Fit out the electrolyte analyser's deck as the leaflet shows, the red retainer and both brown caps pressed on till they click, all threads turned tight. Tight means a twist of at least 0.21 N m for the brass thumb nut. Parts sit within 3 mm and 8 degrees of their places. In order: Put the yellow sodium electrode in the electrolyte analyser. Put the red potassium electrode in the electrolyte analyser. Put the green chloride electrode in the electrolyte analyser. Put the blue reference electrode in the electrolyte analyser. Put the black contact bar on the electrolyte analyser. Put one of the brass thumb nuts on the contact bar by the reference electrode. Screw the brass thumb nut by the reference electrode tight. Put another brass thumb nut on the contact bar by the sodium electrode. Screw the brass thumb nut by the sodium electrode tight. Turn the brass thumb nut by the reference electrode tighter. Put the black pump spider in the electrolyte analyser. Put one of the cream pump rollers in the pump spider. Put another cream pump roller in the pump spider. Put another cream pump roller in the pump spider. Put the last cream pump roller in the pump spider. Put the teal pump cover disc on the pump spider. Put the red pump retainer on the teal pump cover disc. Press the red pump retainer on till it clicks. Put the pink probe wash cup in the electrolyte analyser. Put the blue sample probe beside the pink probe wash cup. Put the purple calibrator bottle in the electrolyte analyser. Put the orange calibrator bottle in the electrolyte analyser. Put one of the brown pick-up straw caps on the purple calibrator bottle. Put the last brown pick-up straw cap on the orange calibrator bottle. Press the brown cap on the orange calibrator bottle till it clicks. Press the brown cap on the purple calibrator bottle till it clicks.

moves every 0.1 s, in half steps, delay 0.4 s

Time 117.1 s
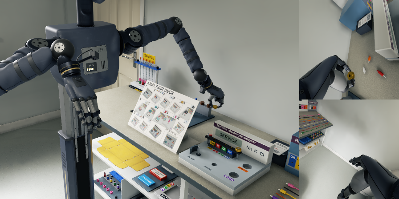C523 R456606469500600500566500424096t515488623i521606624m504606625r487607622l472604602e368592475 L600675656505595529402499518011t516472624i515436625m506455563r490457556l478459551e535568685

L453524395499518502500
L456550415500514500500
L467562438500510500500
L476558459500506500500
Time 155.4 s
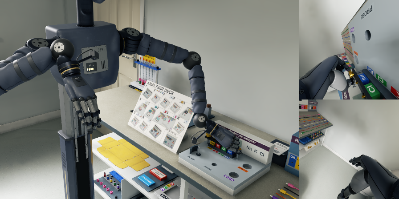C523 R456606469500600500566500424096t515488623i521606624m504606625r487607622l472604602e367592475 L612694574581554523473500596009t516468623i515433625m507455563r490457556l478458551e557604635

L499498497498490499500t500501500i500496500
L502500496498478499500t500503500i500495500m500500501
L504502493500462500500t499510500i500494500m500501505r500503503l500501501
L505502491502452501500t499511500i500497500m500501506r500502506l501502505e497516440
R503500499 L504500493502446501500t499506500m499500506r500501505l500502504e493518434
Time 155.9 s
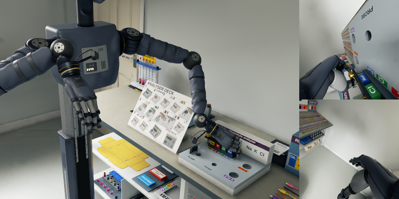C523 R456606468500600500566500424096t515488623i521606624m504606625r487607622l472604602e367592475 L612694574581554523473500596013t516471624i515432625m507455563r490457556l478458551e557604635

L505498496500444500500m499500506r500500503e489522434
R500500500 L505500496500444500500t500499501m500501505r500500502l501502503
L505500494500446500500r500500502l501501503
R497500501 L505500494500446500500m500500502r500500502
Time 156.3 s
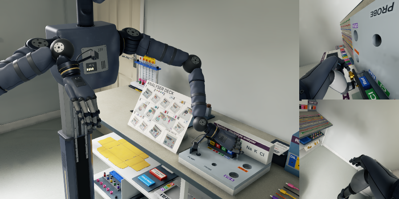C523 R456606469500600500566500424096t515488623i521606624m504606625r487607622l472604602e367592475 L613694573573554541451500587024t515480624i515426625m507456567r490460559l478460552e557607627

L505500494500448500500r500500502
L505500496502458501500r500500502l500500501
L504498497500470500500r500500502l500500501
L503498499501484498500
